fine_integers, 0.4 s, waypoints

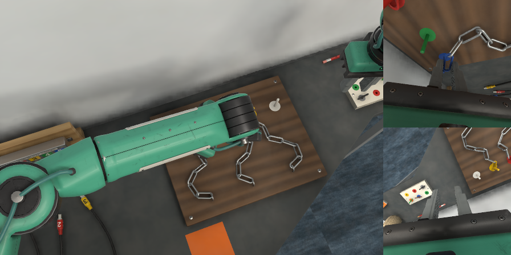R 646 -495 202, 1 0 -100, 1 100 0, 28. L 611 -161 44, 15 43 -89, -94 34 0, 15. Camera 327 -156 848, 36 -2 -93, -6 -100 0
64569,-49512,20248,146,31344,55,2800,61122,-16114,4408,-15692,22292,3858,1502

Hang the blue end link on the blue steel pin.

64561,-49513,20247,144,31343,58,2800,61266,-15791,4637,-12448,22066,4272,1138
